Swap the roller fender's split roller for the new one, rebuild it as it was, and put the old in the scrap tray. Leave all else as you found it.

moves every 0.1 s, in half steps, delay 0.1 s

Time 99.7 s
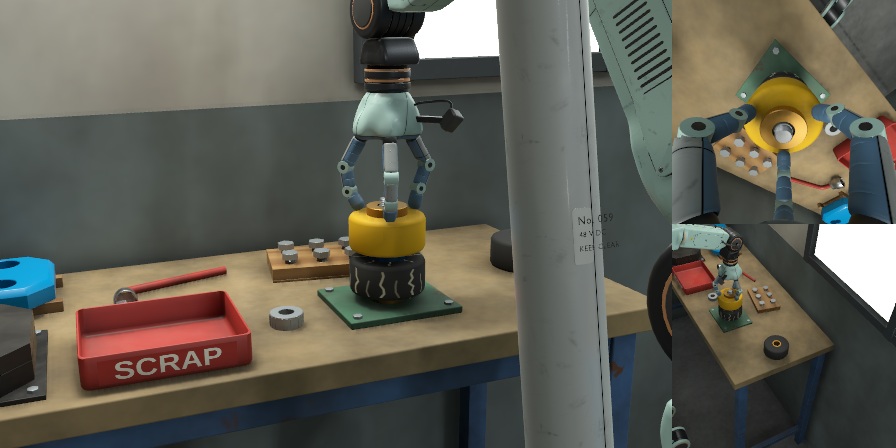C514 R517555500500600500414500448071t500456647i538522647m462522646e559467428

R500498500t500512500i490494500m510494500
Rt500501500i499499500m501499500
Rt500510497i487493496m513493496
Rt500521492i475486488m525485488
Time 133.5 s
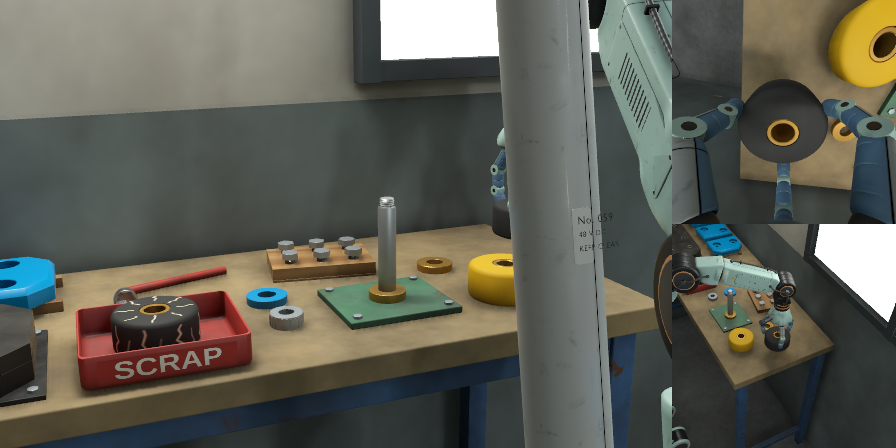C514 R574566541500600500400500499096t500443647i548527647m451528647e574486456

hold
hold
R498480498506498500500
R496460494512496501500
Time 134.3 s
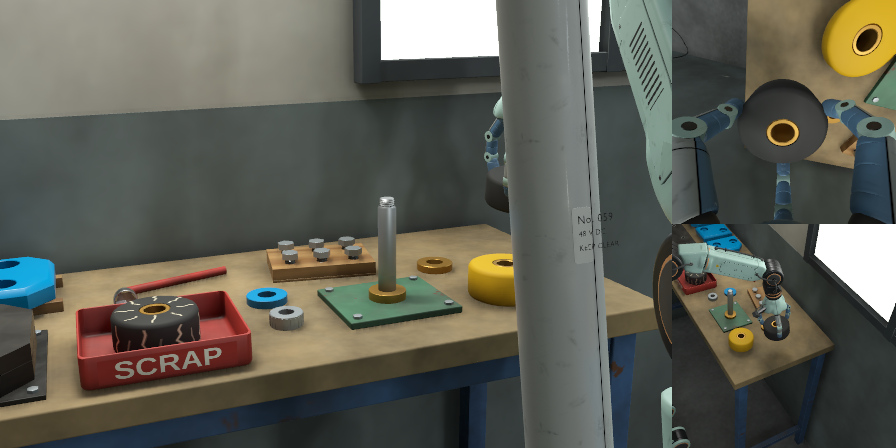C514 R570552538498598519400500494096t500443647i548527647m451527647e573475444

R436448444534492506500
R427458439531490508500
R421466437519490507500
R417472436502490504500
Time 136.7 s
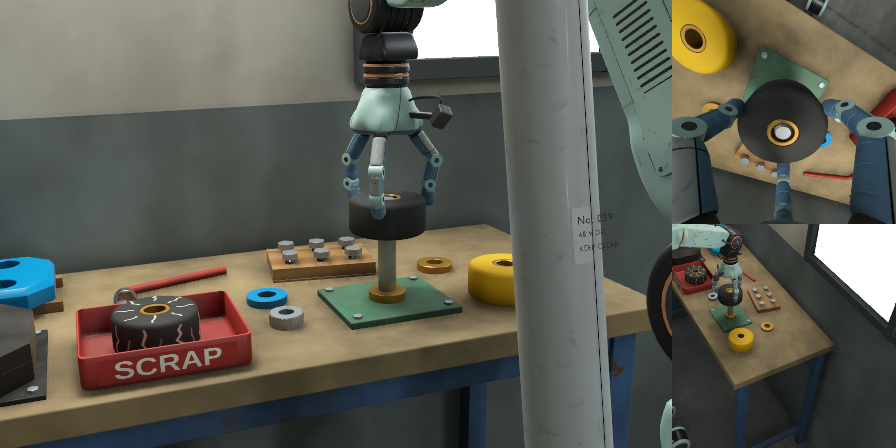C514 R517555500500600500404500473096t500443647i547527647m451527647e559467427

R500576498
R500568500
R502548500
R502528498
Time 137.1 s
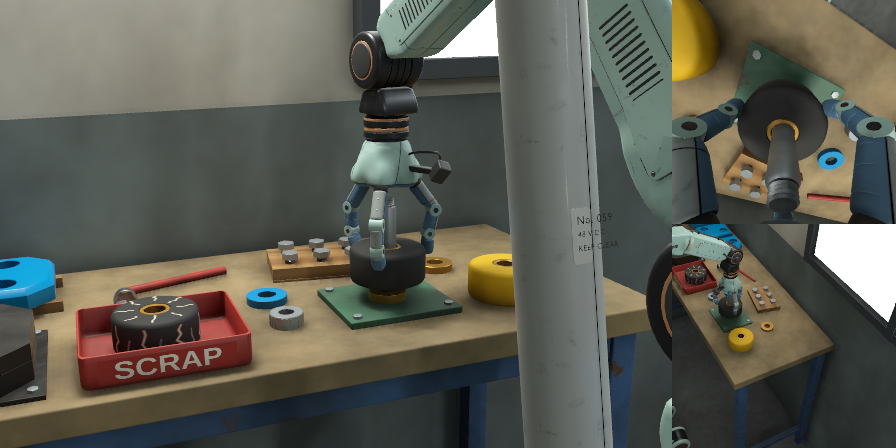C514 R517572500500600500404500473096t500443647i547527647m451527647e557470432

R500512498
hold
hold
R502504498t500517499i476486496m526486497
Rt500506500i492495500m509495500
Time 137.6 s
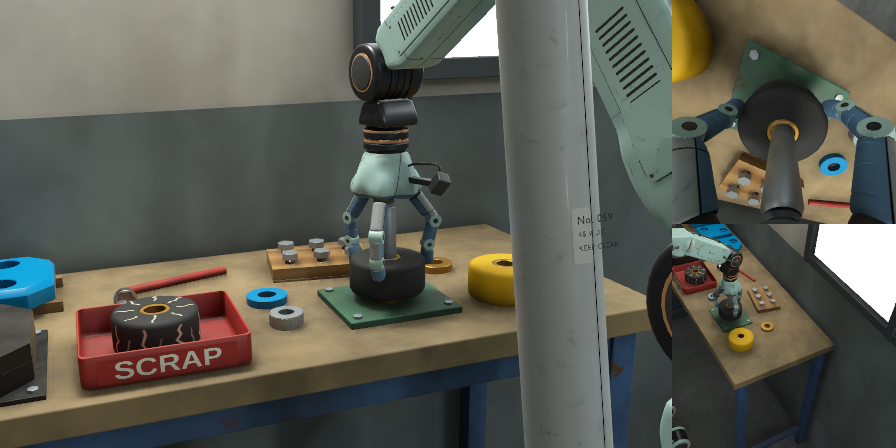C514 R517574500500600500404500473096t500443647i547527647m450527647e556471433

Rt500499500i501501500m499500500
Rt500497500i503502500m498501500
Rt500495500i504502500m497502500
Rt500491500i510505500m492505500
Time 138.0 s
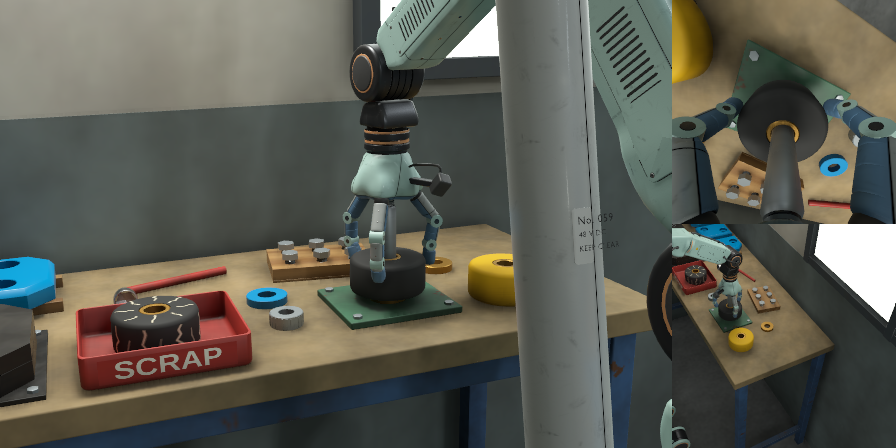C514 R517574500500600500404500473102t500440647i550529647m447529647e556471433

Rt500493500i508504500m493505500
Rt500497500m497503500
Ri501501500
Rm501500500
R500496500
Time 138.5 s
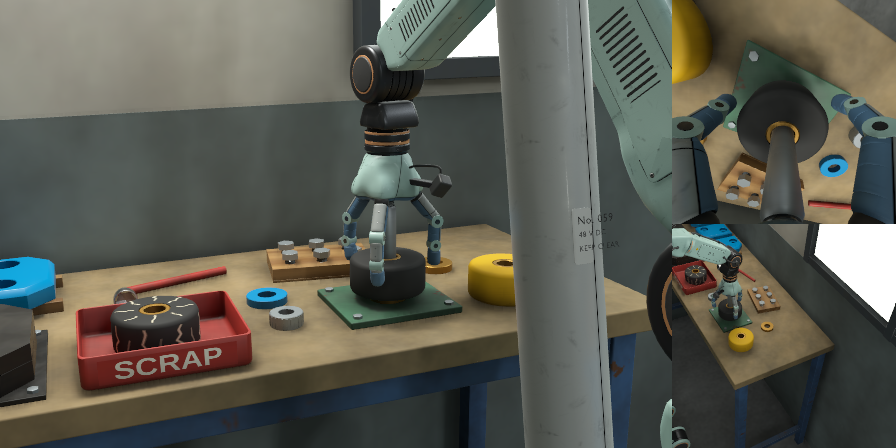C514 R517575499500600500404500473118t500433647i558533647m442534647e556471433

R500482500
R500462502
R500432500
R500408500
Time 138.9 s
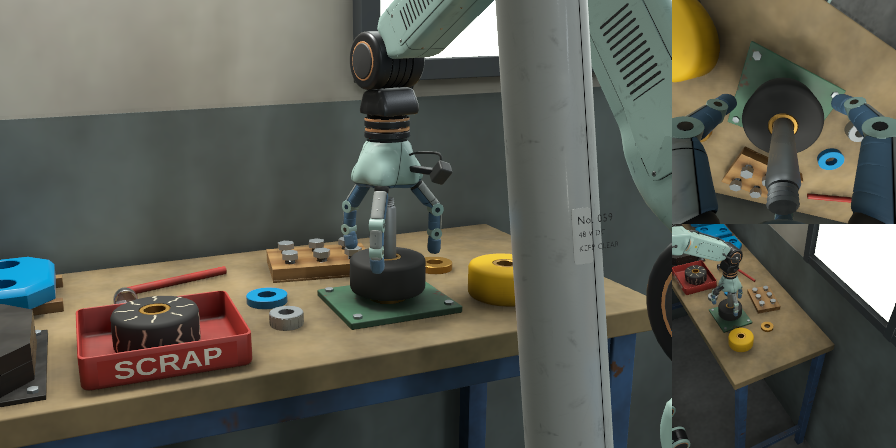C514 R517569500500600500404500473118t500433647i558533647m442533647e557470432

R500398500
R496406500500498500500t500504500i496498500m504498500
R478434502506496506500t500507500i491495501m509495501
R456468503517494511500t500503500i497498500m503498500
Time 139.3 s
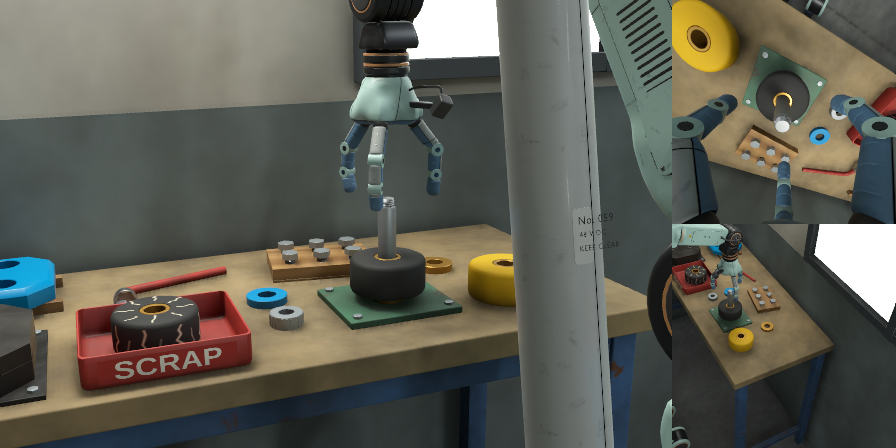C514 R516548500499600501404500472113t500436647i556532647m444532647e560466426

R442490502523492514500t500502500i497498500m504498500
R432500503527492518500t500507499i497498499m503498499
R430510503530492522500t500508500
R430516503530492524500t500509500i492495500m504498500
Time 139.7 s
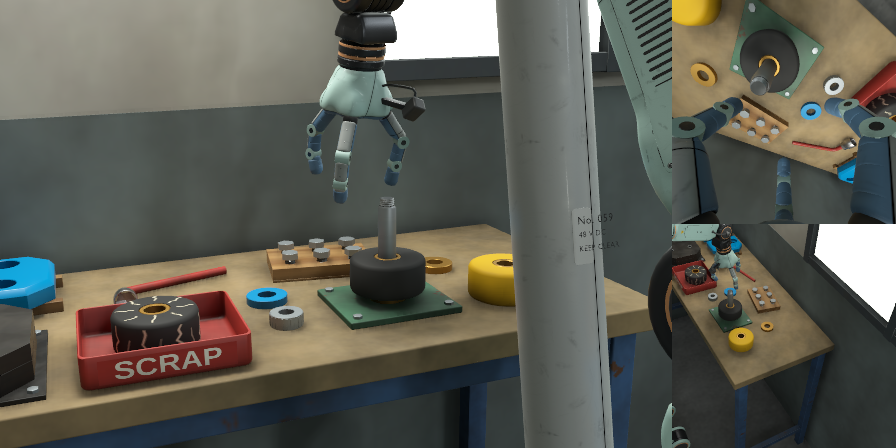C514 R502546501487597519406494466100t500443647i550529647m450529647e560464422

R426524505528490520500t500507500i495497500m505497500
R422536506519488515500t500506500i491495500m510495500
R424548507500488500500t500505500i496498500m505497500
R434554509483490485500t500504500i496497500m504497500
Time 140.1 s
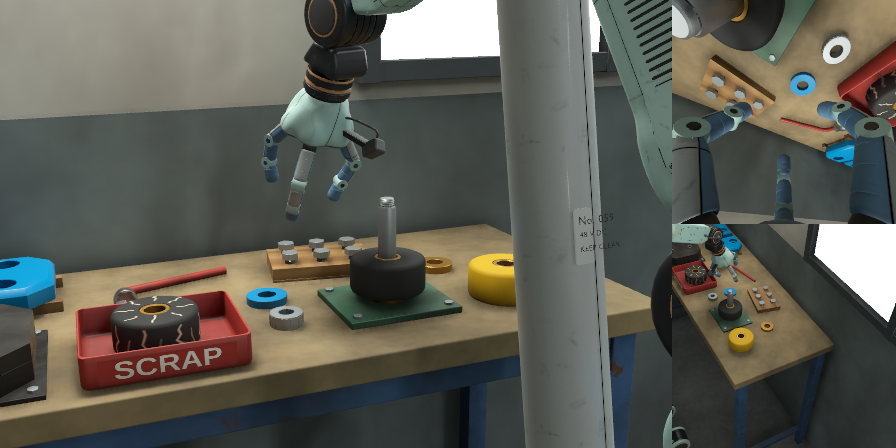C514 R486552502474591532410490457082t500451647i542524647m457525646e558464421

R448560508474490478500t500503500i495497500m505497500
R460564507474490476500t500512498i484491497m516491497
R472566504474492476500t500504499i495497499m505497499
R482564503476492478500t500497501i504502501m497502501
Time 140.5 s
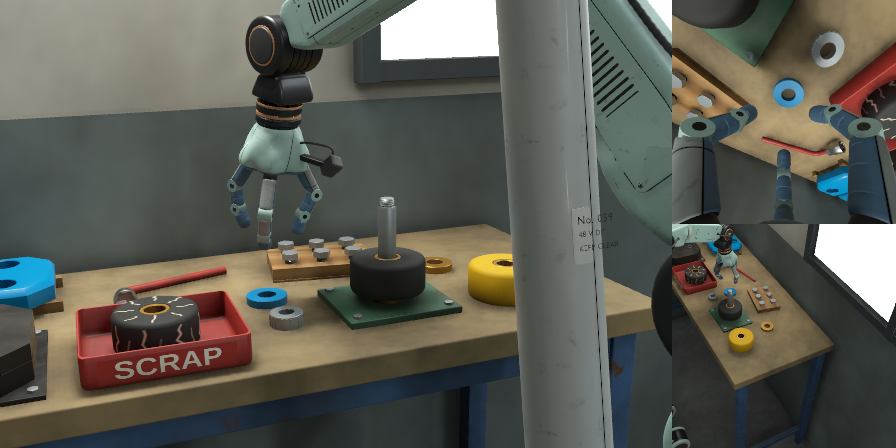C514 R476565504489599513412496452060t500460646i532518645m467519645e543477434

R490552503481492483500t500494501
R496538502487496489500i505503501
R500520502
hold
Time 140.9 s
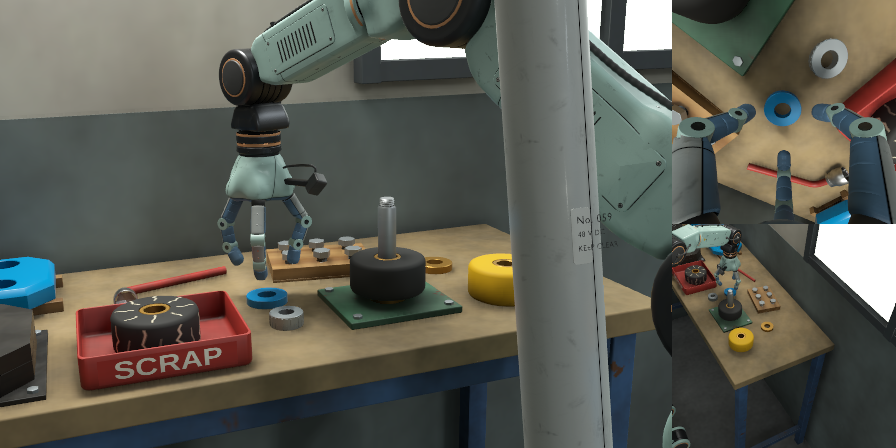C514 R474576504500600500414500449073t500455647i538522647m461522647e533491443

R502500500500498500500
hold
hold
R500510500
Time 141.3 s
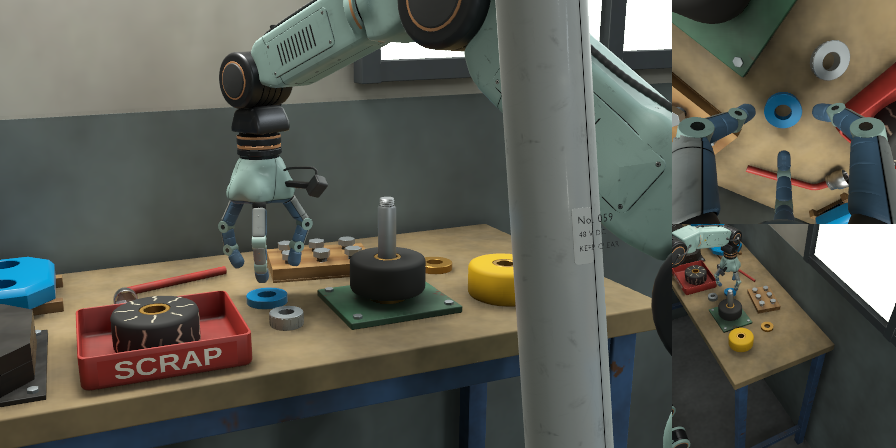C514 R474576504500600500414500448074t500455647i539522647m461522647e532491443

R502522500
R502538500
R502546500
R500540500
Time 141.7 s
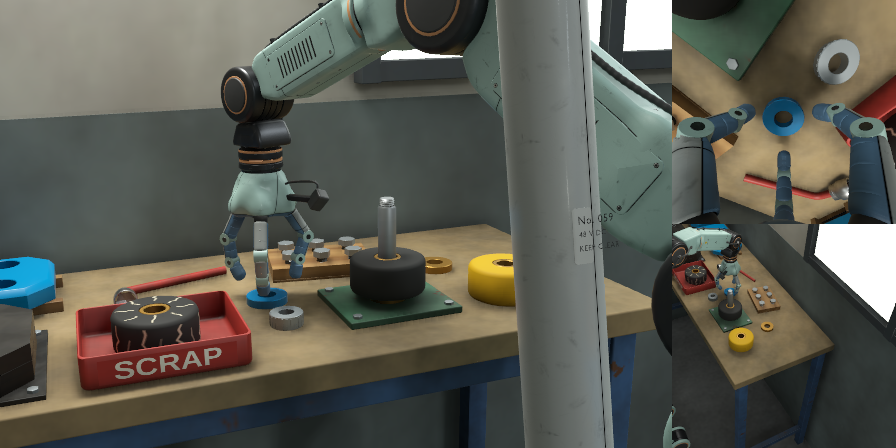C514 R475582504500600500414500448074t500455647i539522647m461522647e532492444

R500526500
R500514500
hold
hold
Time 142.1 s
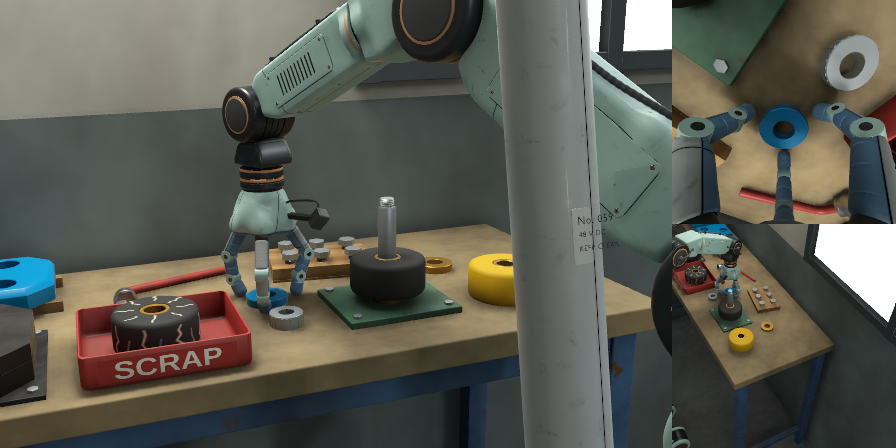C514 R475587504500600500414500448074t500455647i539522647m461522647e531494445

Rt500506500i495497500m505497500
Rt500512500i489494500m511494500
Rt500512500i489494500m511494500
Rt500503499i496498499m504497499
Rt500512497i485491495m515491495
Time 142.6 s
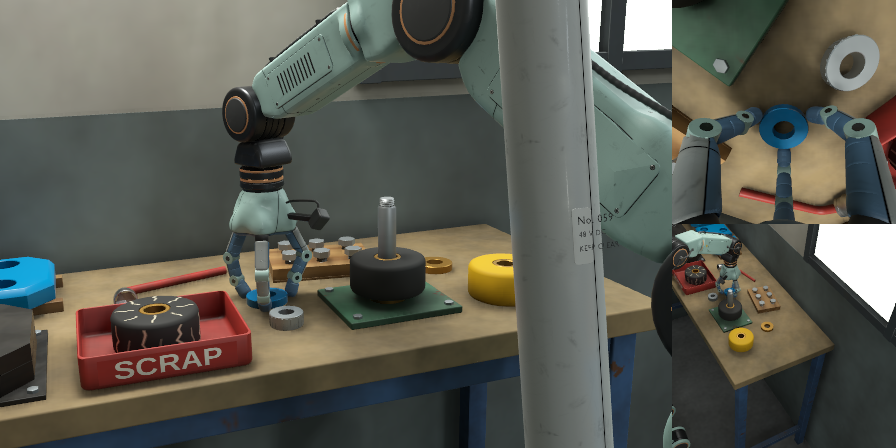C514 R475587504500600500414500448054t500465647i530518647m469518647e531494445

Rt500522492i473485487m527484487
R500498500t500528489i467481482m533481482
R500488500
R500472500t500526489
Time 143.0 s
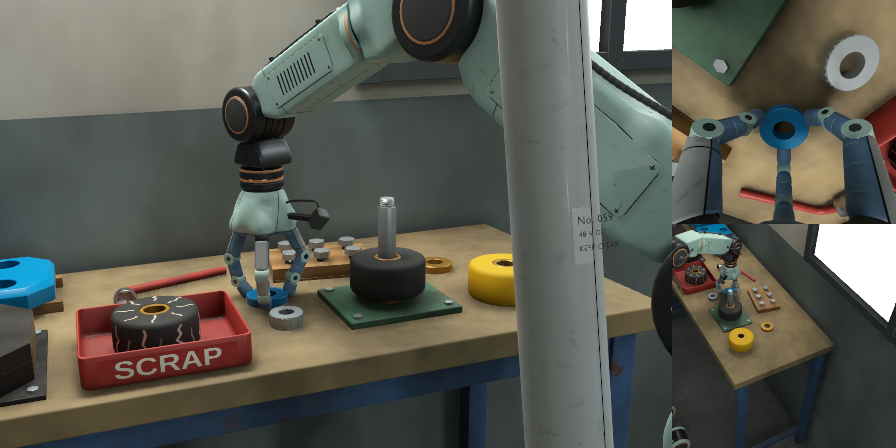C514 R475587504500600500414500448050t500467646i528516646m471517646e531494445

R500452500
R500438500i469481483
R500446500
R500464500
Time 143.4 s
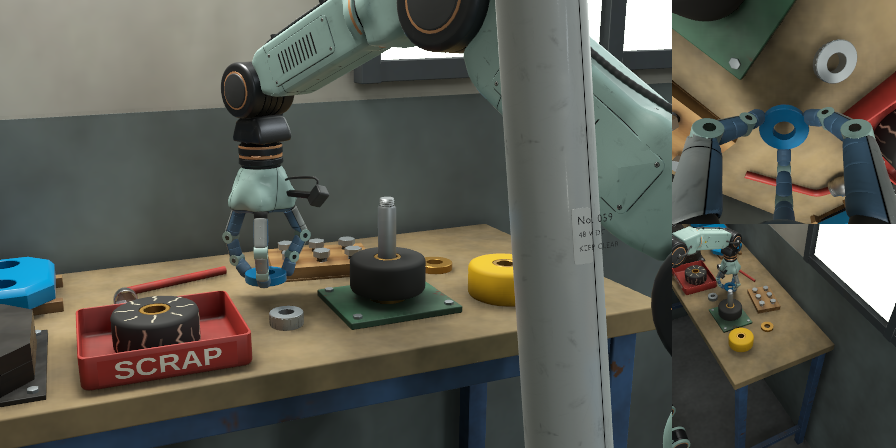C514 R475577504500600500414500448049t500468646i528517646m471517646e532491443

R500482500
hold
hold
hold
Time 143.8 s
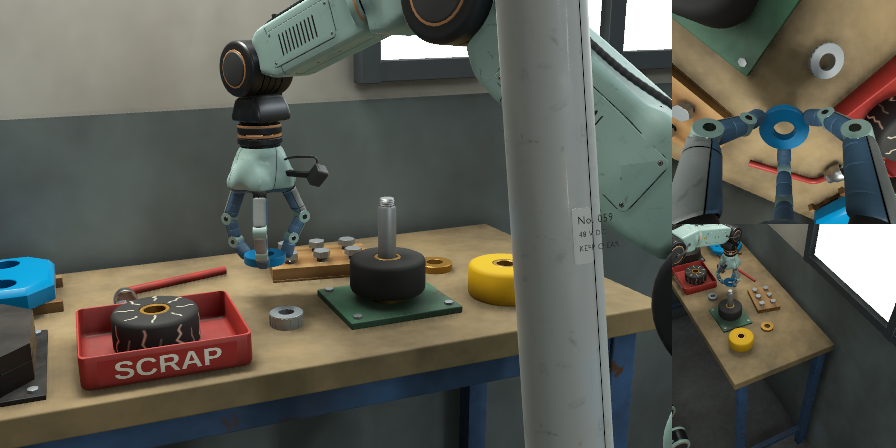C514 R475572504500600500414500448049t500468646i528516646m471517646e533490442

R502486500504502504500
R504468498511502509500
R512452495517500517500
R520442497524500520500
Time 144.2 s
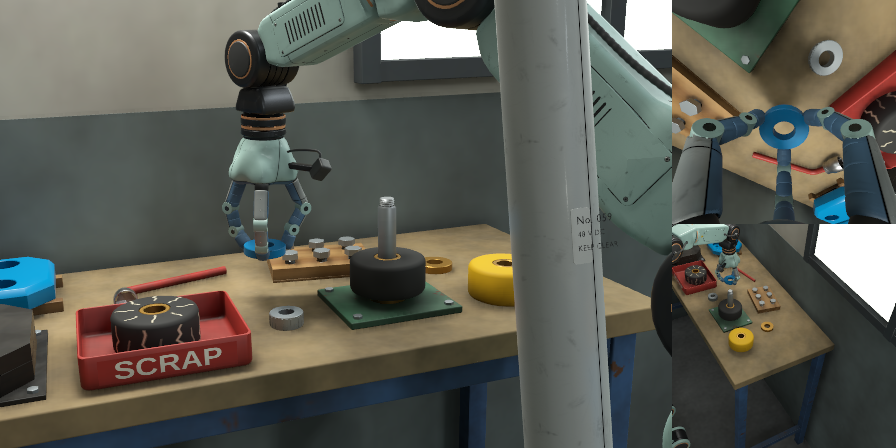C514 R475568504495600505414499449049t500468646i528516646m471517646e535486440

R530438496528500524500
R540440493530500524500
R556444492530500522500
R568450491523500516500
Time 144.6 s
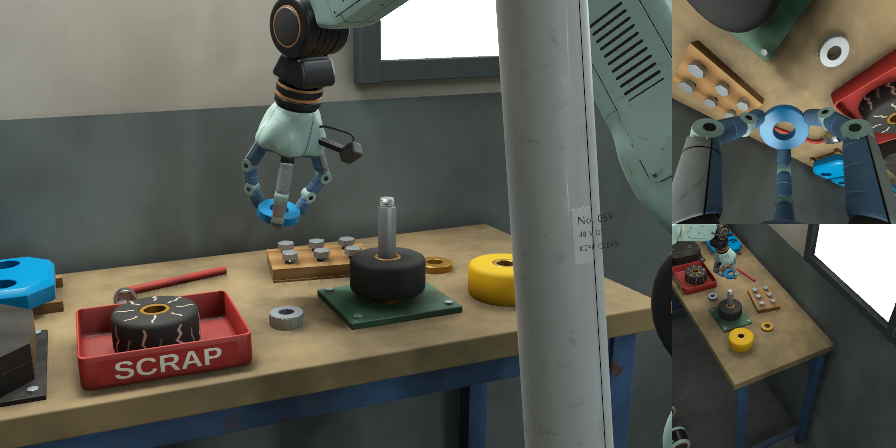C514 R482555503478594526415495448049t500468646i528516646m471517646e550470428

R578460492506502500500
R578470494487502483500
R572482499474500476500
R570488499468500474500
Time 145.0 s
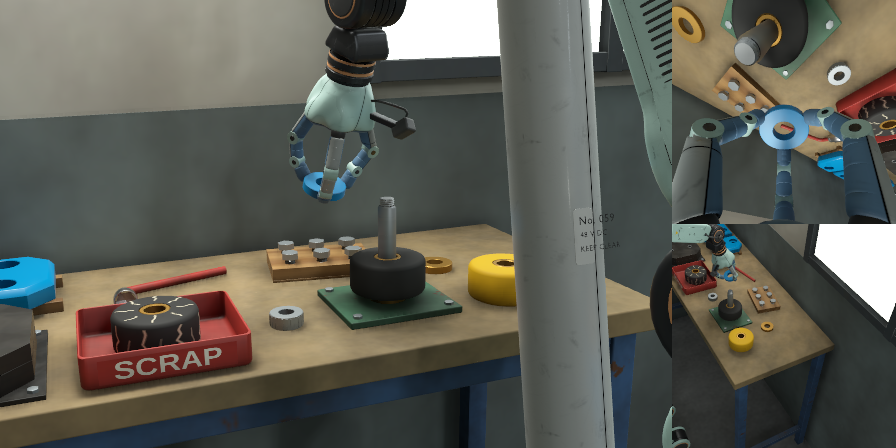C514 R498547501481594527414497448049t500468646i528516646m471517646e561463418

R568494497468500476500
R564498497470500478500
R552504498477500482500
R536510499483500489500
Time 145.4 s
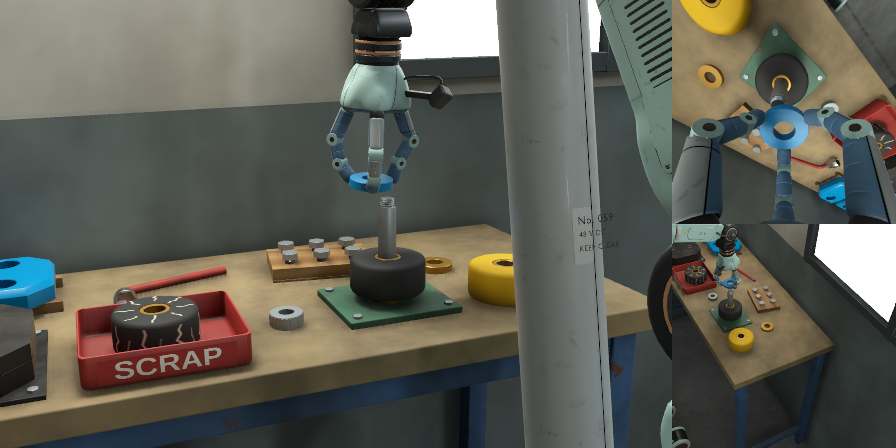C514 R513546500496600506414500449049t500468646i528516646m471517646e561465423

R518508501490500495500
hold
hold
hold
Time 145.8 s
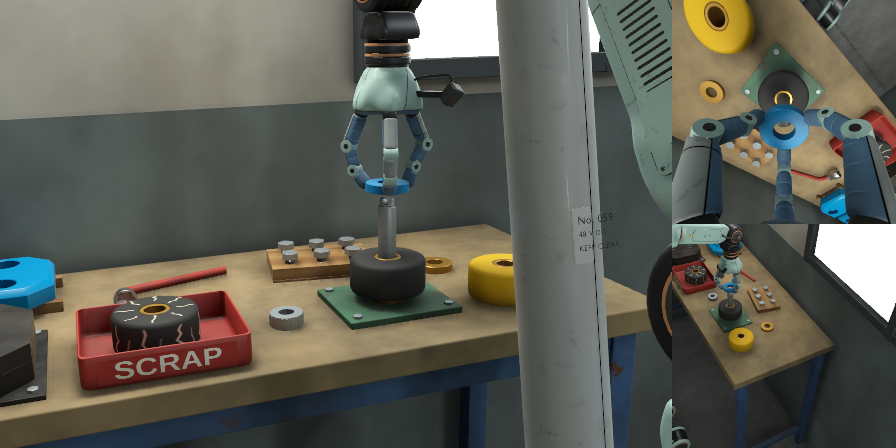C514 R517547500500600500414499449049t500468646i528516646m471517646e560466426

R502510498
R502522498
R502528500
R500534500
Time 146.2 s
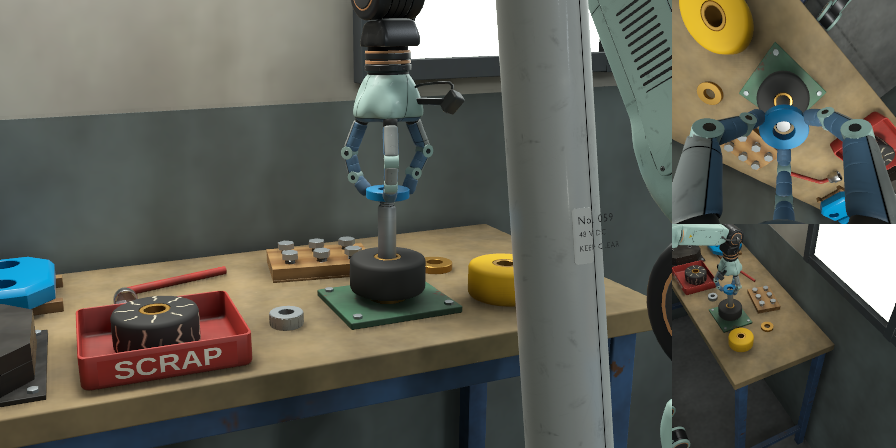C514 R517550500500600500414500449049t500468646i528516646m471517646e560467427

R500546500
R500558500
R502566500
R502564498
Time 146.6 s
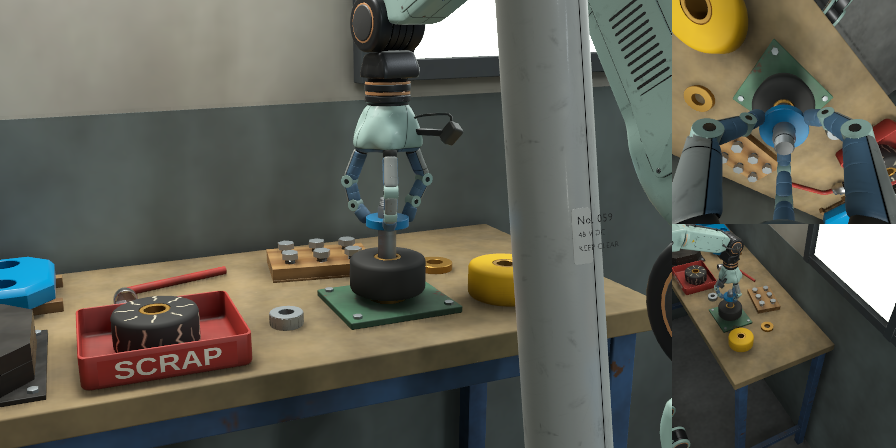C514 R517561500500600499414500449049t500468646i528517646m471517646e559468429

R502548498
R502528498
R502514498
hold
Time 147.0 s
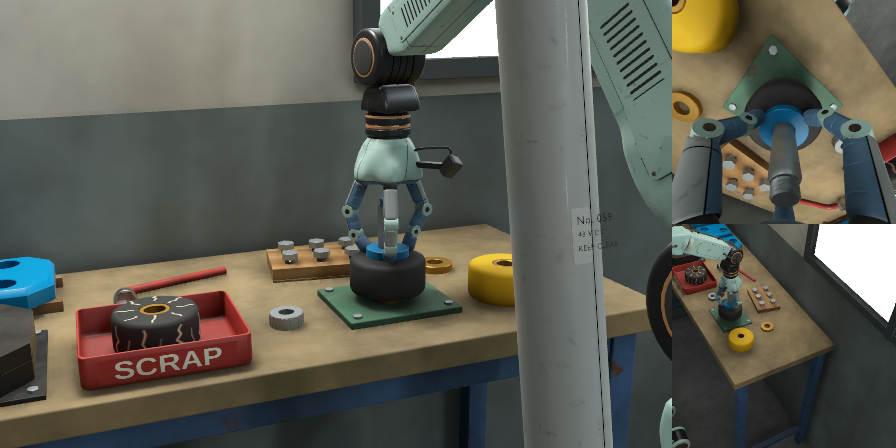C514 R517570500500600500414500449049t500468646i528517646m471517646e557470432

hold
Rt500513496i484489494m518490494
R502498500t500499500i499500500m501500500
R502484500t500498500i502501500m498501500
R500464500t500496500i503502500m497502500
R500432500t500491500i508504500m493504500
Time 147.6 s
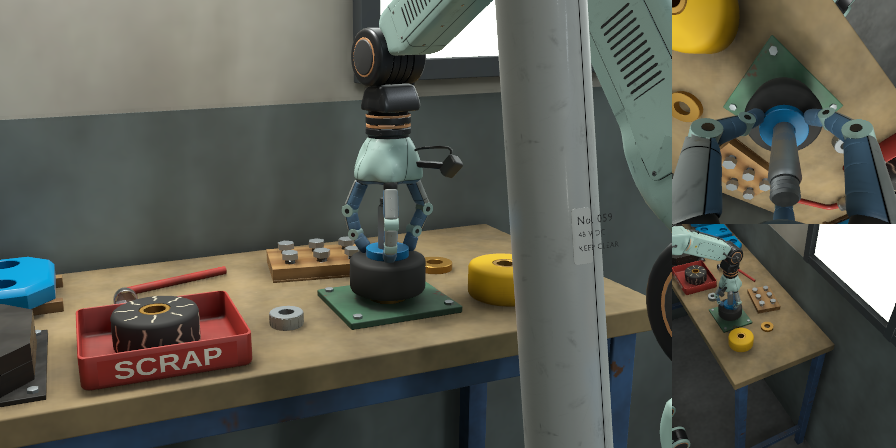C514 R517569500500600500414500449054t500466646i529518646m469518647e557470431

R500410500i508504500
R504410500502500500500i506502500
R510424501506500502500t500495500i505502500m496502500
R532454504515500507500t500484500i514508500m487508500
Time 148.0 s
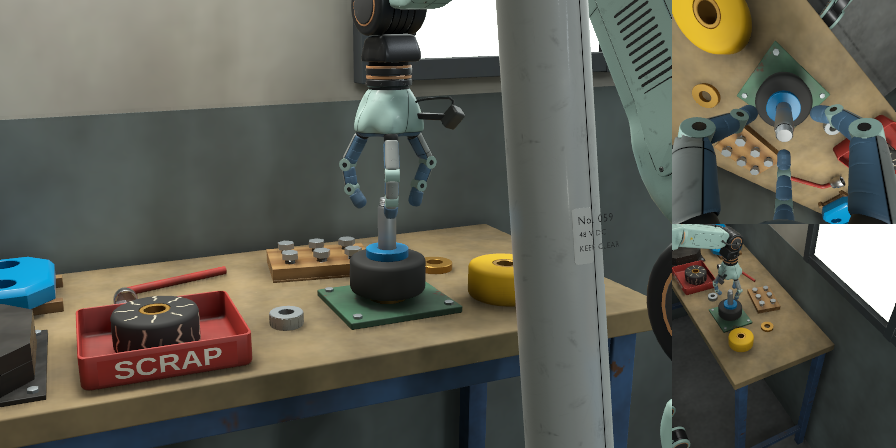C514 R518552500500600501414500449069t500458646i537522646m463521647e560467427

R555482506523500512500t500475500i522513500m478513500
R569498507531500514500t500481500
R571504509535500512500t500489500
R573510509535500510500
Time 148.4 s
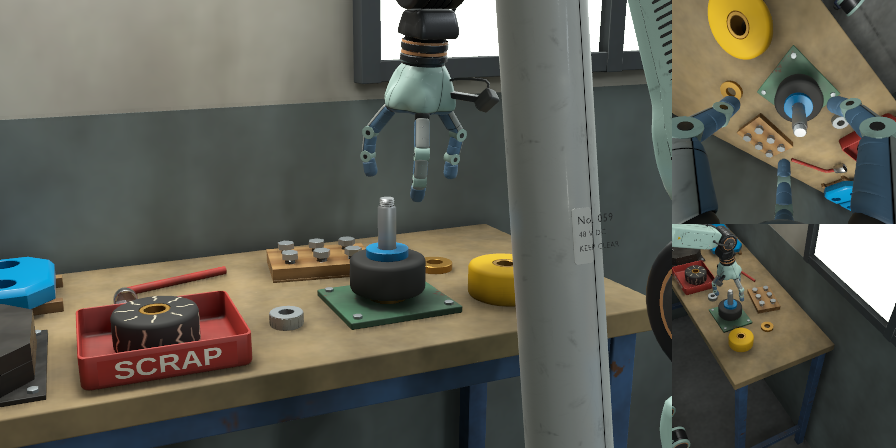C514 R528546501492598517414502449114t500435646i556533647m444533647e568460415

R577516511532502506500
R579522514512502497500
R579530516489502489500
R567540517473502488500
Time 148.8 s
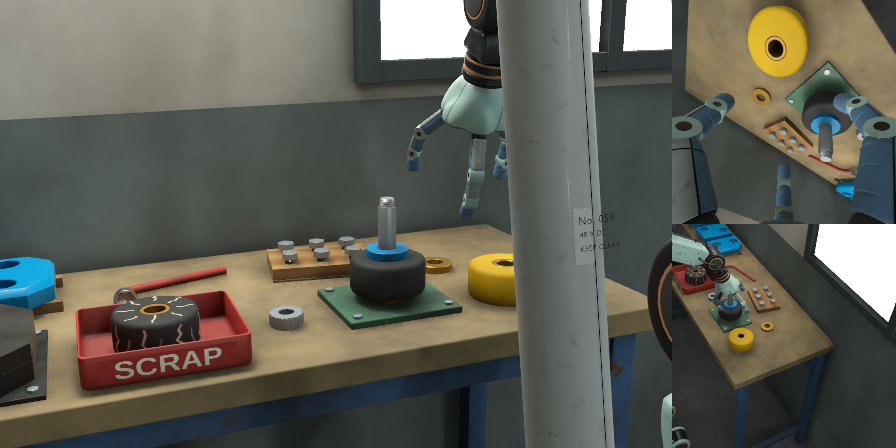C514 R545548504489593536414509450122t500431647i559535646m440535647e574457405

R553546514467500488500
R539552511465500488500
R527556508467500490500
R514550505475500494500
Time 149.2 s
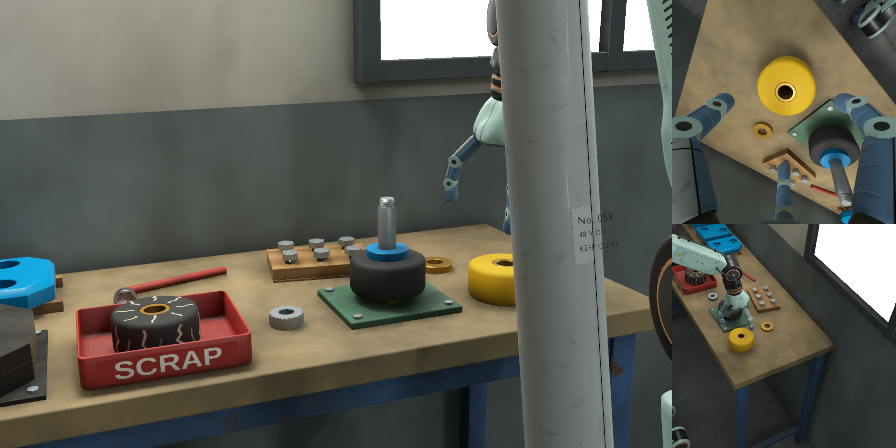C514 R557559506497599514414504449122t500431647i559535646m440535647e571461419

R506538502484500495500
R502520500
hold
R500500500500500500500
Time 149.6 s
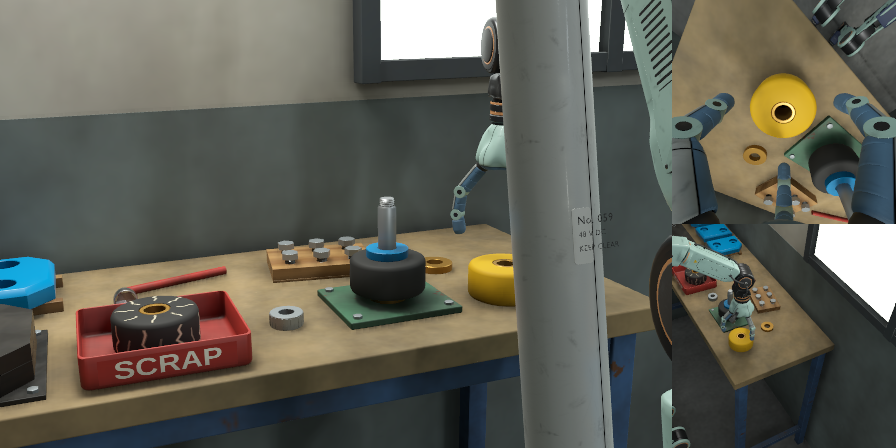C514 R559567507500600500414500449122t500431647i559535646m440535647e570466429

hold
R500502500
R500514500
R500530500
R500548502
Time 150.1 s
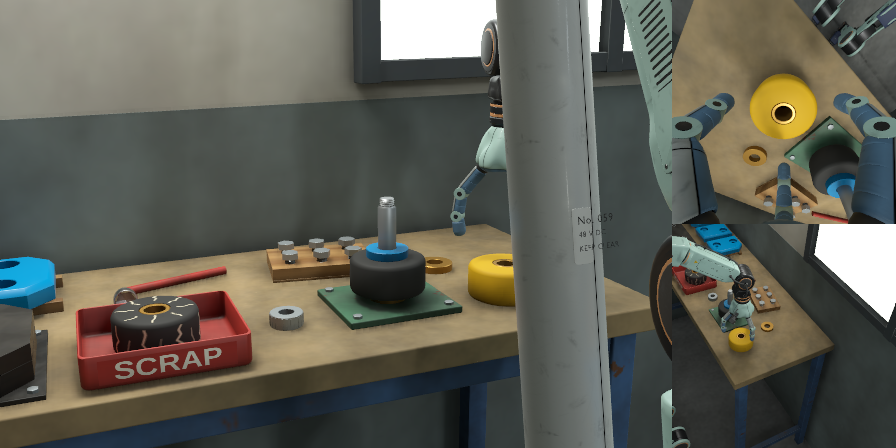C514 R559568507500600500414500449122t500431647i559535646m440535647e570466430

R500558502
R498550500
R500534498500500500500
R500516500
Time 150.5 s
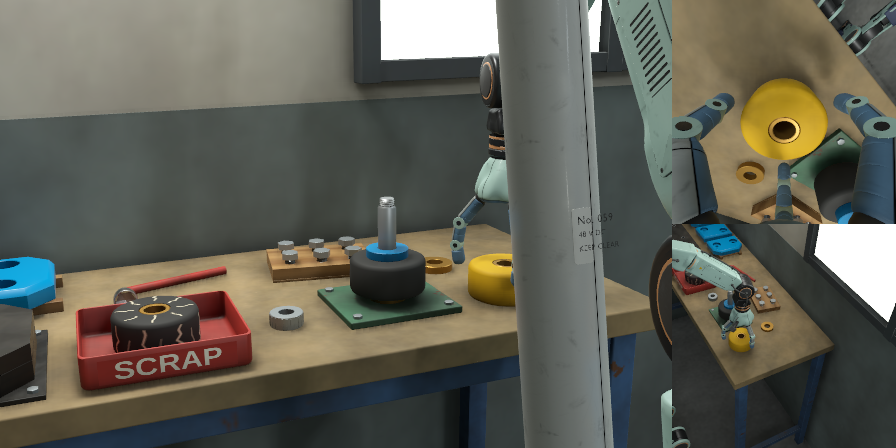C514 R559579507500600500414500449122t500431647i559535646m440535647e569469435

hold
R500500500
Rt500510500i495497500m505497500
Rt500516500i489494500m510494500
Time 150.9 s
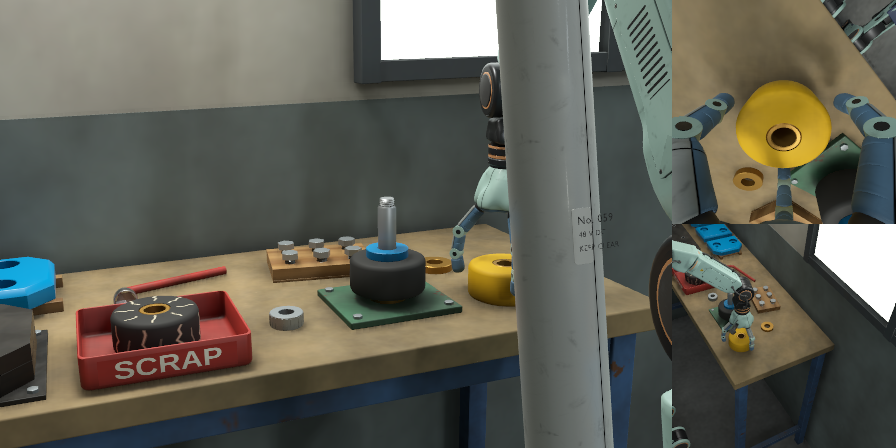C514 R559581507500600500414500449121t500432647i559534646m440535647e569470436

Rt500513500i489494500m510494500
Rt500505500i495497500m509495500
Rt500491500m504498500
Rt500502501i486492500m513493500
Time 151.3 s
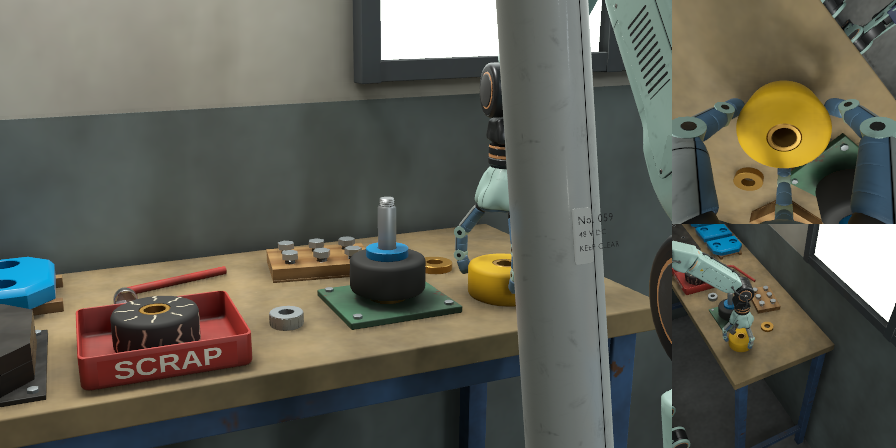C514 R559581507500600500414500449100t500443647i550529646m449529647e569470436

Rt500516499i472484496m527484496
Rt500528497i461478490m538478491
hold
Rm538480491
R502496500
R502486502t500523498i463480491m537481492
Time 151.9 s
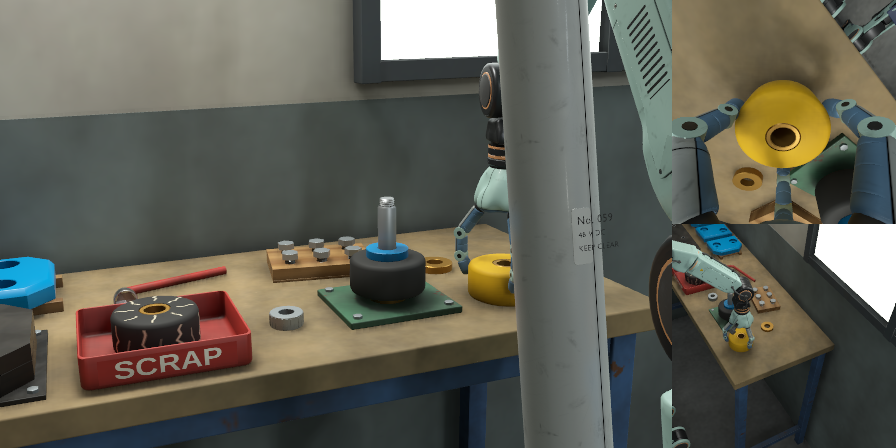C514 R559581507500600500414500449096t500443647i548527646m451527647e569470436

R500472502t500522498i465481492m535482492
R498448500
R500430500t500521498i466483492m534483493
R500438500i466483493
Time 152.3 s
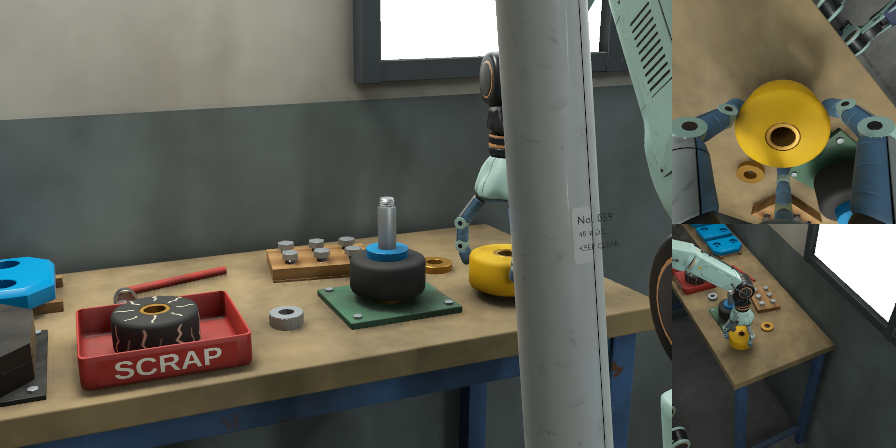C514 R559576507500600500414500449096t500443647i548527647m451527647e569468433

R500460500t500520499m533483494
R500480500i467483493
hold
R500496500
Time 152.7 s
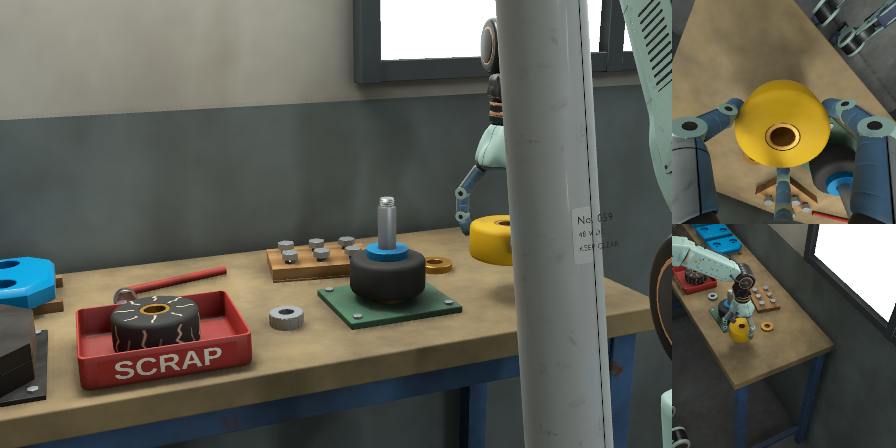C514 R559567507500600500414500449096t500442647i548527647m451527647e570466429

hold
R500494500t500521498i466484493m533484493
R500482498504500502500
R498466498512500503500
R492448495520500505500
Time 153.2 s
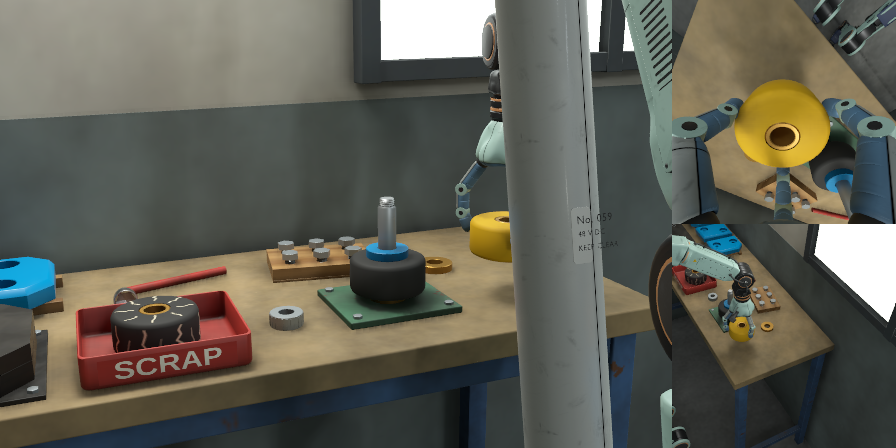C514 R559565507499600502414501449096t500442647i548527647m451527647e570465428

R485436491529500506500
R475432490533500508500
R463434489535500510500
R449442488531500512500
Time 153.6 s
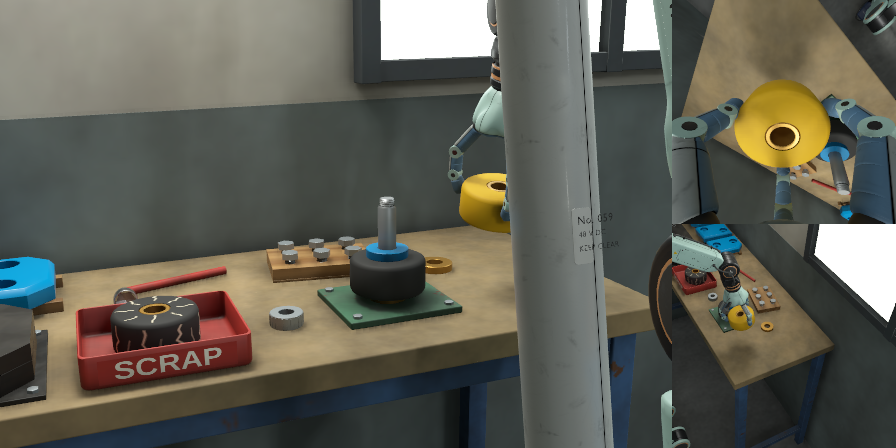C514 R555552506495597524414508450096t500442647i549527647m451527647e572459414

R435448485525500512500
R425458485502498506500
R419466488480498499500
R419478492468500494500i466485493m533485494
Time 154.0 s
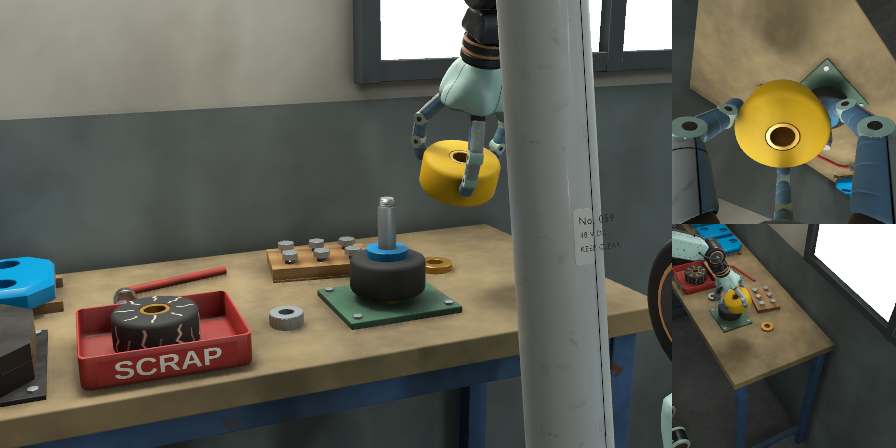C514 R540541503489594533414508450096t500443647i549527647m451527647e574457403

R425486491465500492500
R427490489467498488500
R433494491469498488500
R447502494477500492500
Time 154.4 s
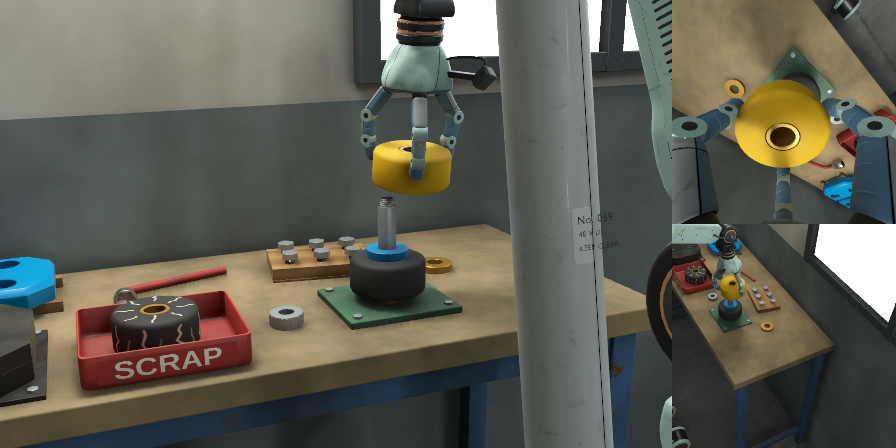C514 R523539501496599509414502449096t500443647i548527647m451527647e567461417

R466508496486500495500
R484504495
Ri465485493m534484493
R502496498500500500500
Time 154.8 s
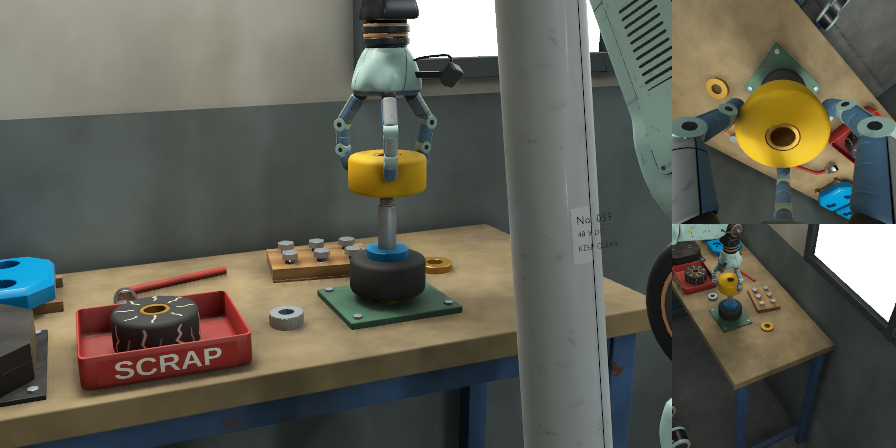C514 R517541500500600500414500449096t500443647i548527647m451527647e560466425

R502496500
hold
R500498500
R500506498
